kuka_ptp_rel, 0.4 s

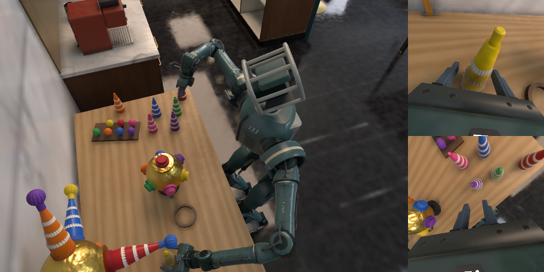R joints 117 86 -86 130 -79 102 -99, 335 -342 271, 25 0 -97, -56 -82 -14, 29. L joints 73 66 -98 81 138 -14 -57, 608 358 50, 74 -42 -53, -49 -87 1, 74. Torso joints 336. Base. Camera 530 688 1334, -17 -56 -81, -95 30 -1

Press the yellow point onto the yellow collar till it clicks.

L: PTP_REL {A1 -0.11, A2 -0.12, A3 0.17, A4 -0.20, A5 0.12, A6 -0.10, A7 -0.13}
L: GRIP(43.3)
